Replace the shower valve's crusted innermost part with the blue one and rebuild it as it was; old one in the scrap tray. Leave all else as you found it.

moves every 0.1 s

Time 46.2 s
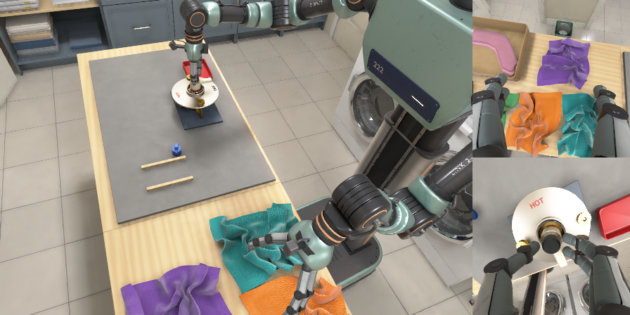C551 R473695498500600500512500599034t500474646i512525646m488525647e547646525 L526665310448581474455500589126t500575645i512426647m488426647e610670351

R501499500500556500500
R501498500500557500500
R502498500500552500500
R502498499500533500500
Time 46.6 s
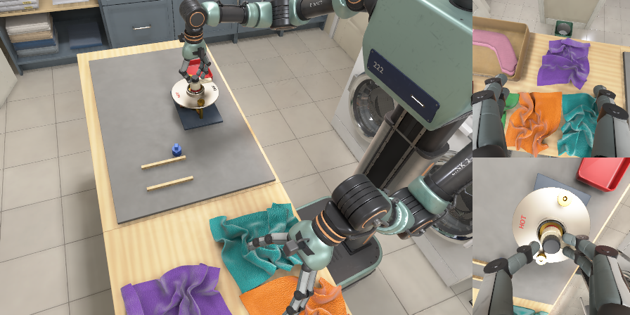C551 R473695498500600500577500564034t500474646i512525646m488525647e547646525 L526665310448581474455500589126t500575645i512426647m488426647e610670351

hold
hold
R501499500500500500500
hold
Rt500504500i500496500m500496500
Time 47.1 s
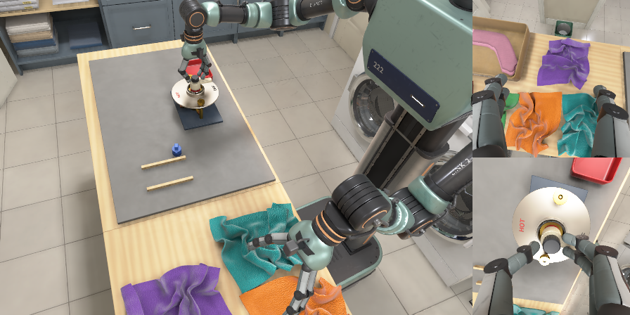C551 R473695498500600500580500560034t500474646i512525646m488525647e547646525 L526665310448581474455500589126t500575645i512426647m488426647e610670351

Rt500505500m500495500
R502498500500499501500t500505500i500495500m500495500
Rt500505500i500495500m500495500
R502498501501498500500t500505500i500496500m500495500
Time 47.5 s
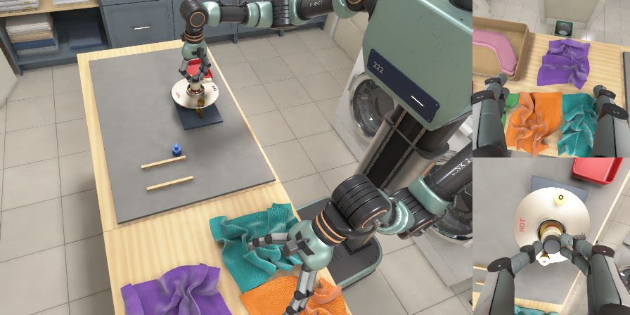C551 R473695498500600500580501561024t500479646i512520646m488520647e547645525 L526665310448581474455500589126t500575645i512426647m488426647e610670351

R502499500501497500500t500501500i500495500m500495500
R502499500500495500500i500495500m500499500
R502499500500489500500t500504499i500498500m500497499
R501499500500481500500t500512496i500495498m500494497
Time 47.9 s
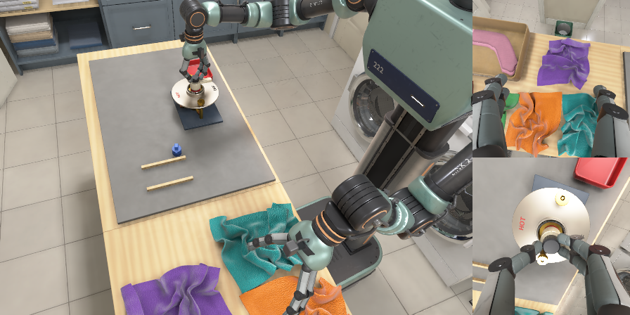C551 R473695498500600500574500567022t500479646i512517647m488517647e547646525 L526665310448581474455500589126t500575645i512426647m488426647e610670351

R501499500500466500500t500518493i500491496m500489496
R501498500500453500500t500519492i500489495m500488495
R502498500500445500500m500487496
R502497500500443500500i500489496
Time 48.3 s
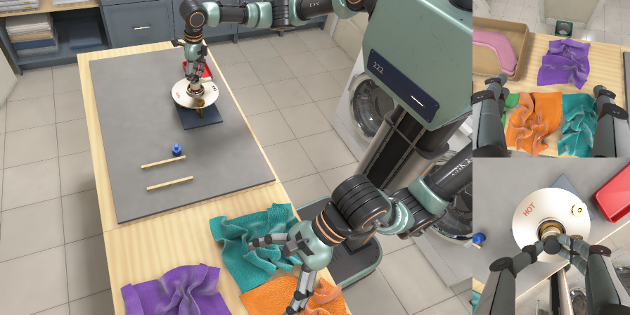C551 R473695498500600500533500595018t500481645i512517646m488517646e547646525 L526666310448582474455500589126t500575645i512426647m488426647e610670351

R502497501500443500500t500517494
R502497501500444500500
R501497500500444500500
R501497500500443501500
